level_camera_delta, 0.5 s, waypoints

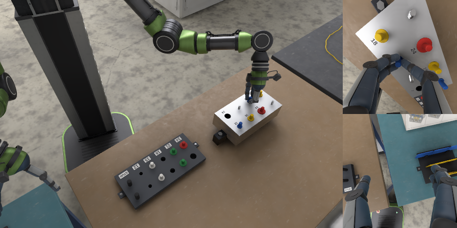R -397 692 254, 19 85 -49, -89 -6 -46, 126, tips 0 -75 146, 12 74 147, -12 74 147. L 318 779 693, 0 100 0, -1 0 -100, 2, tips 0 10 145, 12 -8 146, -12 -9 147. Base. Camera 896, 0 79 62, 100 0 0

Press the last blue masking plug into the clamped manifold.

R499500500i500500500 L500516501500500500498t500493497i500506498m500506497 B500500500
